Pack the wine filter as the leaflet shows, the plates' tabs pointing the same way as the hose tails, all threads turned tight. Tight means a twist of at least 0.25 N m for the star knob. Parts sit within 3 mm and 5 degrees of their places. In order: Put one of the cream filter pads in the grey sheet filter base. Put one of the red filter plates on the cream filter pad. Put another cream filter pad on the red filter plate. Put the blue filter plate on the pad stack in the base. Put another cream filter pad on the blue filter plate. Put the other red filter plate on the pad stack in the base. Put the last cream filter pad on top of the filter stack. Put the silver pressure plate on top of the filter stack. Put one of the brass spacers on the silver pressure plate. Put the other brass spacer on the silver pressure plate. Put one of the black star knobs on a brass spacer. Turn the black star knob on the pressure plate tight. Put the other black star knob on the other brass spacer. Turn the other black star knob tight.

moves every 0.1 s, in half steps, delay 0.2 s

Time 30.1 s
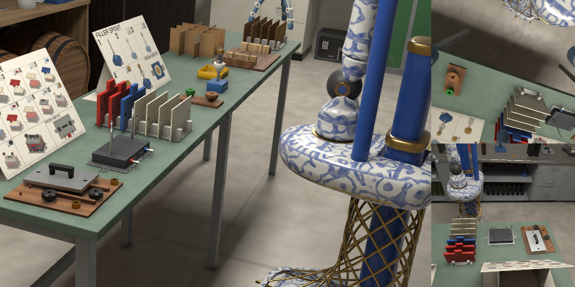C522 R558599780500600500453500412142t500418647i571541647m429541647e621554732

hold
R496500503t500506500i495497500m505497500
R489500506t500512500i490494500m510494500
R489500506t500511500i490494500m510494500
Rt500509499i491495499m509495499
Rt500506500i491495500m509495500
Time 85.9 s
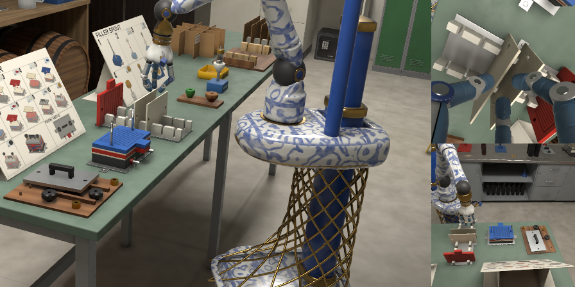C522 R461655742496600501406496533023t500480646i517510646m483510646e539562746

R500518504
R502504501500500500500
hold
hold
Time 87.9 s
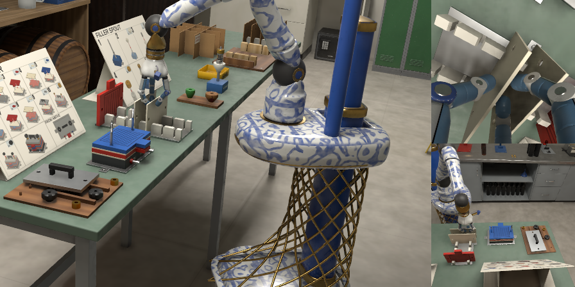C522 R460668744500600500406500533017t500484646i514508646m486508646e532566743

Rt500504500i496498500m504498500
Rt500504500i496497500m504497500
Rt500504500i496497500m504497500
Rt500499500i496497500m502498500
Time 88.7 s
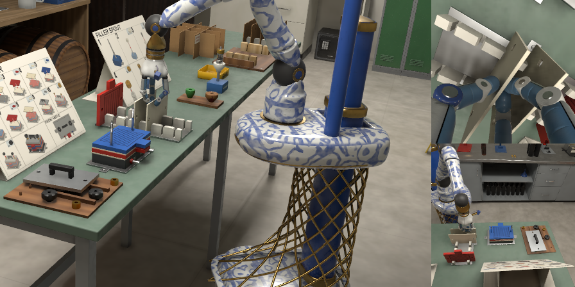C522 R460668744500600500406500533005t500487647i507504648m491505646e532566743

Rt500517491i482489486m518489487
R500498500t500515492i483489487
R500488500m517489488
R500474500
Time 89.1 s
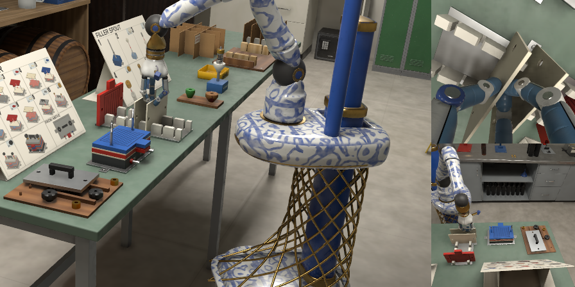C522 R460668744500600500406500533000t500490646i506504646m494504645e532566743

R500458500t500515492
R500444500
R500426500
R499410497
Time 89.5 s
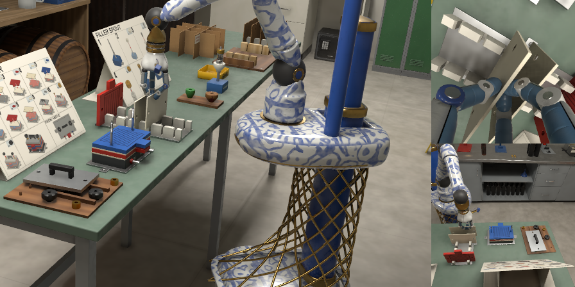C522 R460659744499600500406499533000t500490646i506504646m495504645e535564745

R497406489502500504500
R496412479504500512500
R497444463508500521500
R496478449511500528500
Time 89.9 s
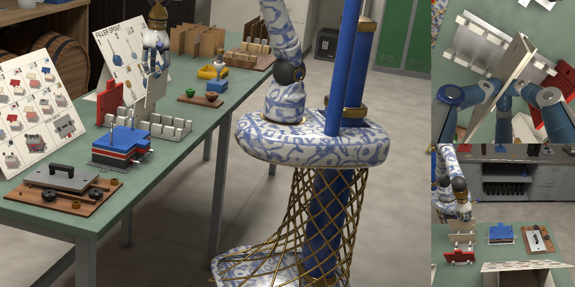C522 R460639742495600501406495533000t500490646i506504646m495504645e543560748

R495496443512500533500
R495502443512500533500
R496504441512500533500
R494506440511500535500
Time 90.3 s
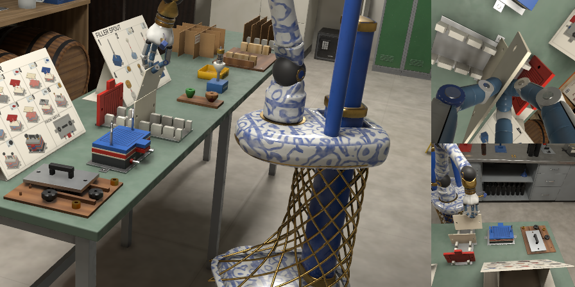C522 R459636730472595510410470532000t500490646i506504646m495504645e552558747

R496508441511500535500
R498508442512500533500
R497510440511498532500
R496514441510498534500
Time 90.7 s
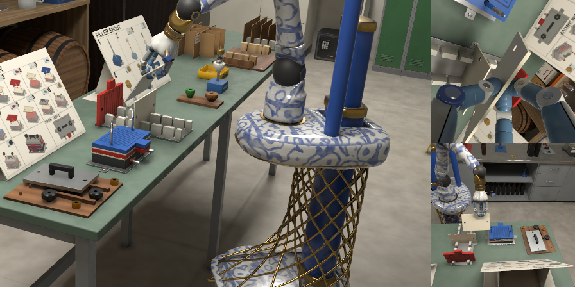C522 R457638718448583519422445529000t500490646i506504646m495504645e556558743

R495516443511500535500
R496518441512500533500
R495520443512500533500
R494522445511500535500e520542409
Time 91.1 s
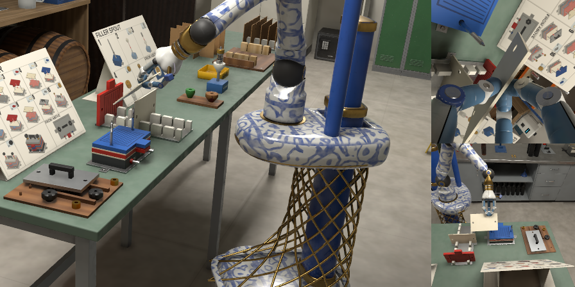C522 R455641705429566525438425523000t500490646i506504646m495504645e558561731

R495522443511500535500
R495522443511500535500
R494522445511500535500
R494524445511500535500
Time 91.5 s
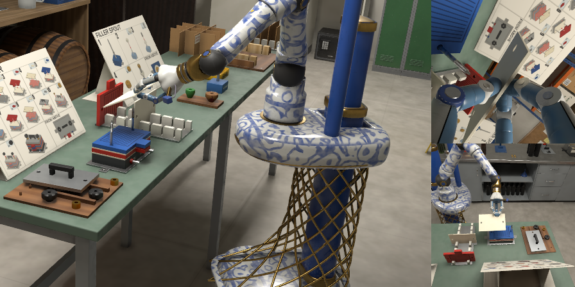C522 R454645692415543530460410516000t500490646i506504646m495504645e563572711

R494524449512500533500
R494526456511500528500
R496528472506498518500
R498526487502498508500
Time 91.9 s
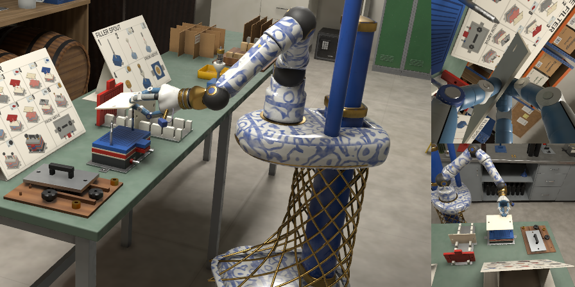C522 R452650681408519533483402508000t500490646i506504646m495504645e566589694

R501516498
hold
R499500502
hold
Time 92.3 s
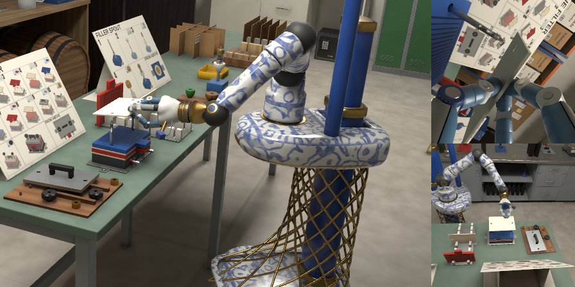C522 R452654679407515533487401507000t500490646i506504646m495504645e566594691

hold
hold
R500502500501502498500
R500506500499502497500
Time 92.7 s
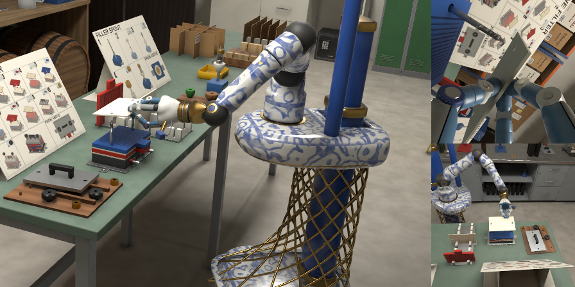C522 R452654679407515533487401507000t500490646i506504646m495504645e566594691

R498510499498502496500
R498512499499502495500
R498514499
R499516502
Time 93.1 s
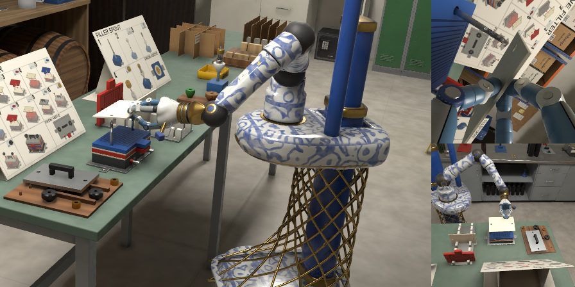C522 R452656679408518534484402508000t500490646i506504646m495504645e565595691

R499520502498500499500
R500526500
R500524500
R500520500
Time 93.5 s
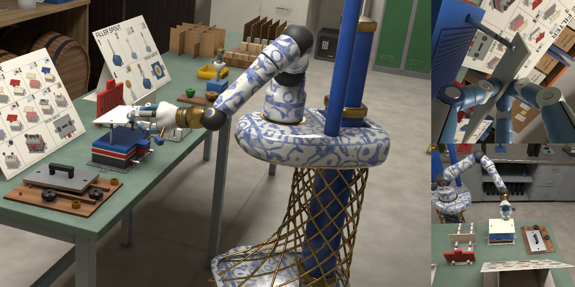C522 R451661679408519534483402508000t500490646i506504646m495504645e564597689

R500512500
hold
hold
R502504501
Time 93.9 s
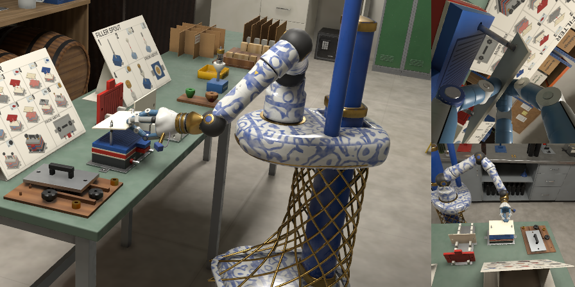C522 R451664679408519534483402508000t500490646i506504646m495504645e564599688

R502510501
R502520501
R500528500
R500530500
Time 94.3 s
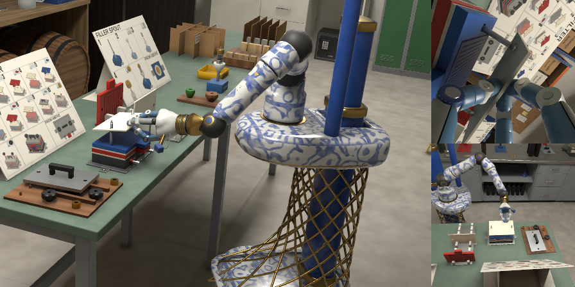C522 R452666679408519534483402508000t500490646i506504646m495504645e564601687

R500530500
R500524500
R500516500
hold
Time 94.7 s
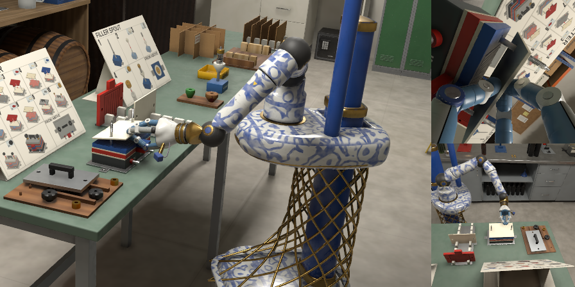C522 R452673679408519534483402508000t500490646i506504646m495504645e563606685

hold
R500500500
hold
Rt500511494i487492491m513492491
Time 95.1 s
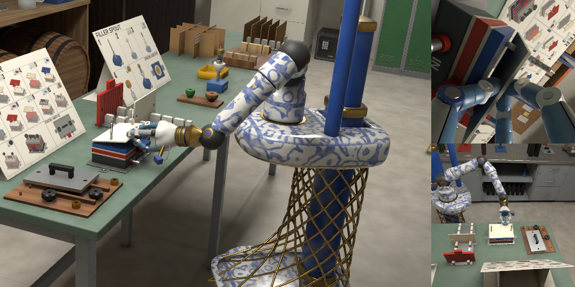C522 R452674679408519534483402508000t500490646i506504646m495504645e563606685

R502498501t500504498i495497497m504497497
R503498499t500499500i501500500m499500500
R505500499t500499500i501500500m499500500
R509500496t500499500i502501500m499501500
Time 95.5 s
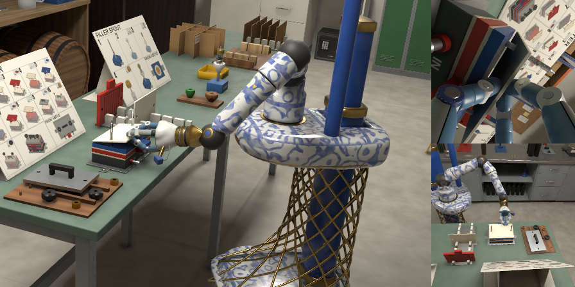C522 R452673679408519534483402508003t500488647i506505646m494505646e563606685

R518498494t500498499m498501499
R526496492t500495500i506503500m495503500
R529490492t500489500i512506500m489506501
R529480494m489505501
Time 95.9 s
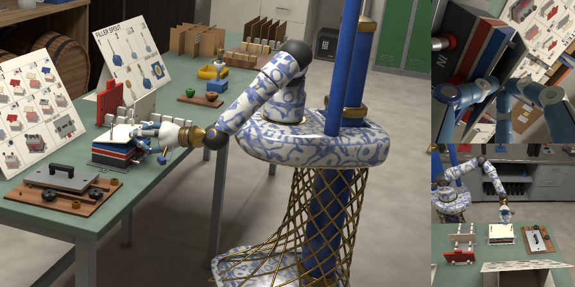C522 R456673677408519534483402508009t500485646i509506646m491506645e565605685

R525458506t500495500
R517434522499502497500
R504428543496502488500
R491432560492500479500
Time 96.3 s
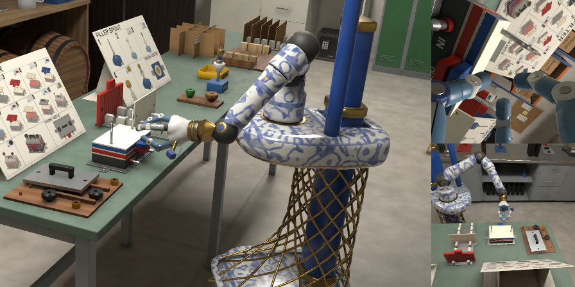C522 R461664679408520534482402509030t500476647i520512646m481511646e570596689

R481450570490500470500
R471466574489500468500m499500500
R468474572488500467500
R468476572487502464500
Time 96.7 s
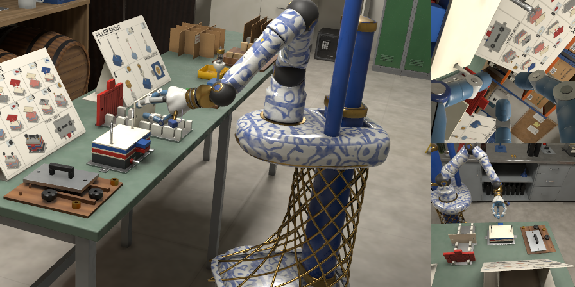C522 R457653693414541531462409515030t500476647i520512646m480511646e565576706

R467474573487500464500
R467474573489500465500
R466478575489500465500
R462482578486500466500
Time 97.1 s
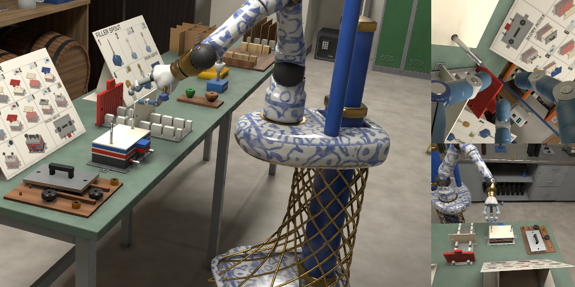C522 R450648710429565527439424523031t500476647i520512646m480511646e555564726

R460486581486498466500
R458490584489498465500
R456496588489500465500
R453500588487500464500
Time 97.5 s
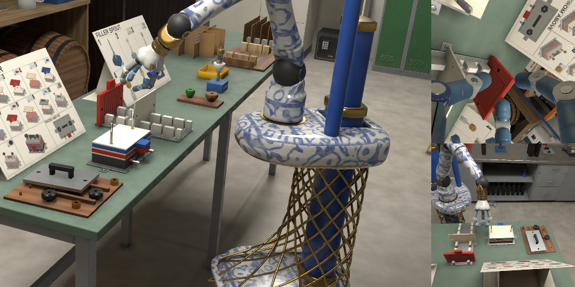C522 R442646727448583519422445529031t500476647i520512646m479511646e545561740

R452502590486500466500
R451504592486498466500
R452504590488498467500
R450506589488500467500
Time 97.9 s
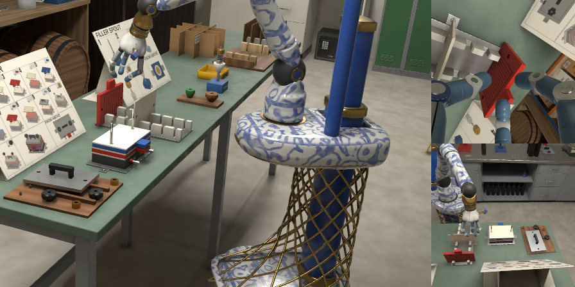C522 R432646746473596510410471533031t500476647i520512646m479511646e528568748

R453510584489500468500
R460516574492500471500
R476522546494500482500
R491526518
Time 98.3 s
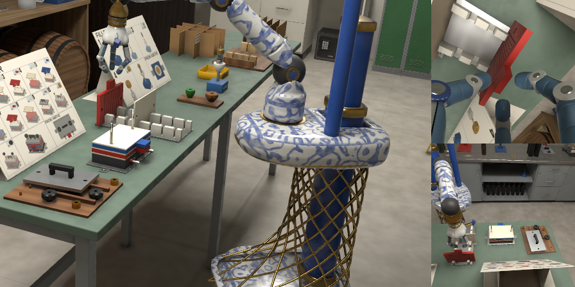C522 R422648764497600501406497533031t500476647i520512646m479511646e506586759

R500516504501500498500
hold
hold
hold
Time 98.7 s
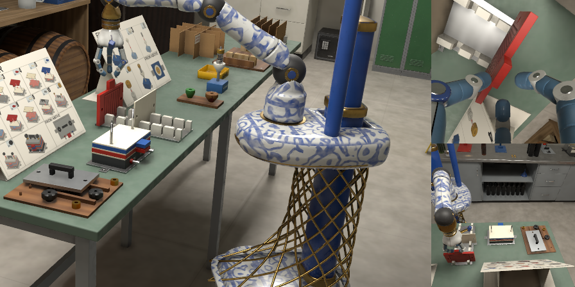C522 R421652767500600500406500533031t500476647i520512646m479511646e502591761

hold
hold
R500510500
R502518501499500502500
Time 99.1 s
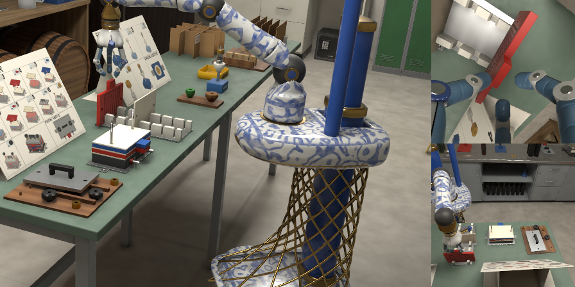C522 R421651767500600500406500533031t500476647i520512646m479511646e502591761

R502526501
R502528501
R500526500
R500520500
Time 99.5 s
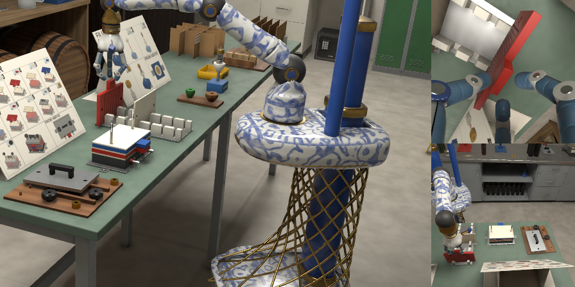C522 R422657767500600500406500533031t500476647i520512646m479511646e503590761

R500512500
R500504500
hold
hold
